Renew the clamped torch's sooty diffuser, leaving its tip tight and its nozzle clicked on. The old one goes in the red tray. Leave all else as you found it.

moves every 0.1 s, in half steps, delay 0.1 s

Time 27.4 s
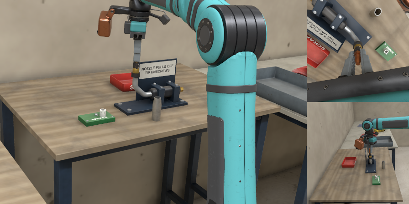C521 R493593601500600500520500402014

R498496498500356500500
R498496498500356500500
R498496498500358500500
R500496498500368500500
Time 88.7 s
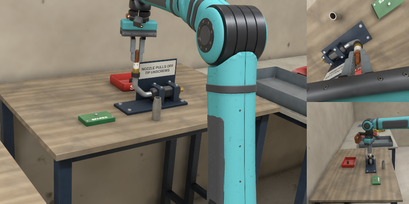C521 R493593601500600500400500499014

R500498498500644500500
R500498498500642500500
R500498498500642500500
R500498498500642500500
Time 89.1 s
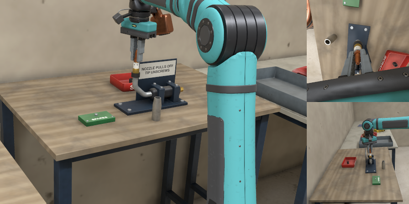C521 R493593601500600500432500573014

R500498498500644500500
R500498498500644500500
R500498498500642500500
R500498498500640500500
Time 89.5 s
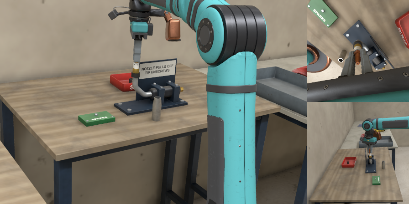C521 R493593601500600500509500600014

R500498498500632500500
R500498498500616500500
R500498498500578500500
hold
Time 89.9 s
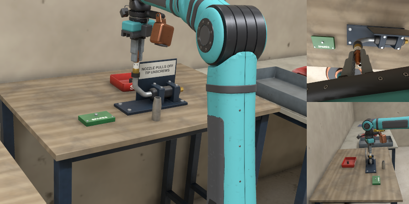C521 R493593601500600500574500568014

hold
hold
hold
hold
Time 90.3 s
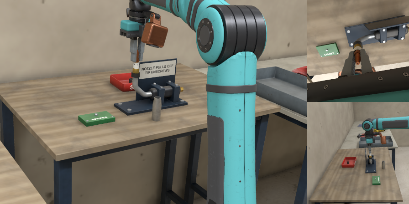C521 R493593601500600500580500559014

R500498498500500500511
R500498498500492500500
R500496498500462500500
R501496496500428500500
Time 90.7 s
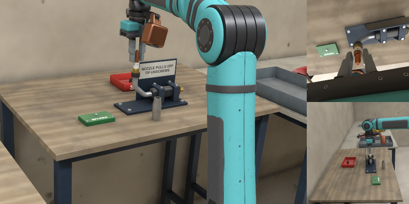C521 R493593601500600500573500568025

R501496496500394500500
R499498496500374500500
R500498498500362500500
R500498498500358500500
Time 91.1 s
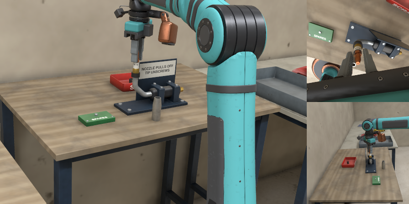C521 R493593601500600499520501598025

R500496498502358500500
R500496498502358502500
R499496496500358502500
R502498498500356500500
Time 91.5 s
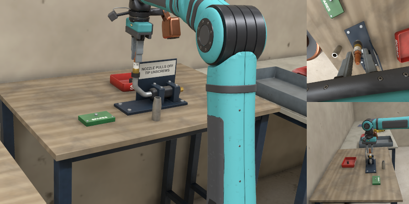C521 R493593601500600500441500581025

R502498498500356500500
R500498498502356500500
R499496496502358502500
R499496496502358502500
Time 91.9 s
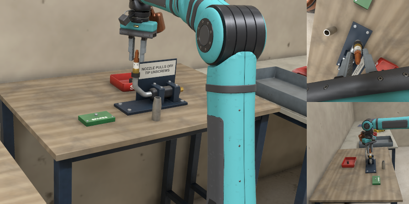C521 R493593601500600500401500510025

R501496496500358500500
R502498498500358500500
R500498498500358500500
R500498498500356500500
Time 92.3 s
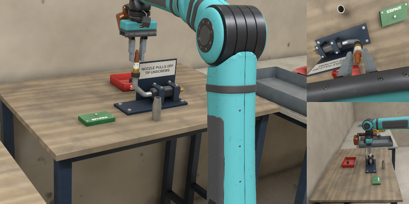C521 R493593601500600500425500433025

R500498498500356500500
R500498498500356500500
R502498498500358500500
R502496498500358500500
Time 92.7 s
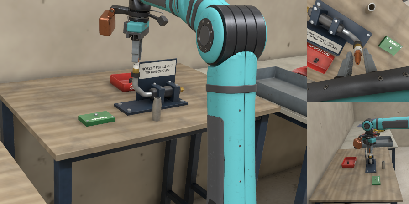C521 R493593601500600500500500400025

R502496498500358500500
R500498498500360500500
R500498498498368500500
R500498498498384500500
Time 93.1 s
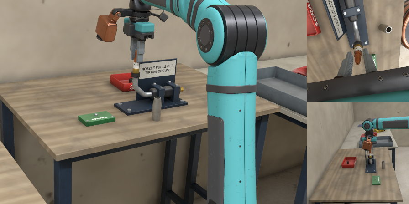C521 R493593601500600500573500431025

R500498498500422500500
R499498496500460500475
R499496496
R500496498500502500500
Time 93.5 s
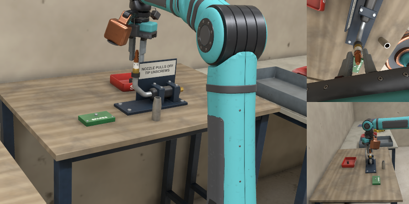C521 R493593601500600500592500460014

R500496498500522500500
R500496498500548500500
R500496498500582500500
R500496498500612500500
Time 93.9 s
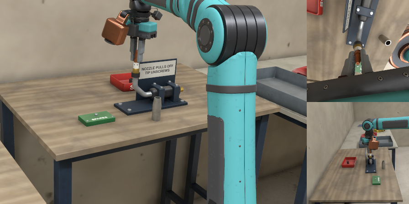C521 R493593601500600500580500440014

R500496498500632500500
R500496498500640500500
R500496498500642500500
R500496498500642500500
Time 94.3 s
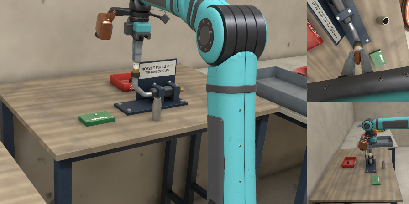C521 R493594601500600500514500401014

R500496498500642500500
R500496498500642500500
R500496498500642500500
R500496498500642500500
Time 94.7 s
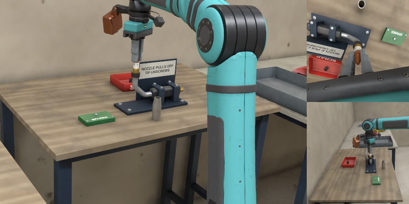C521 R493594601500600500436500423014

R500496498500642500500
R500496498500642500500
R500496498500642500500
R500496498500638500500
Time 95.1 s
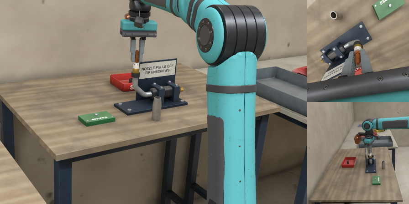C521 R493594601500600500400500495014

R500498498500618500500
R500498498500594500500
R500496498500574500500
R500496498500566500500
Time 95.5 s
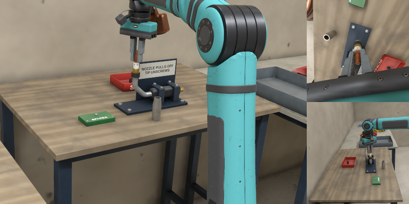C521 R493594601500600500415500553014

R500496498500564500500
R500496498500564500500
R500496498500564500500
R500496498500564500500
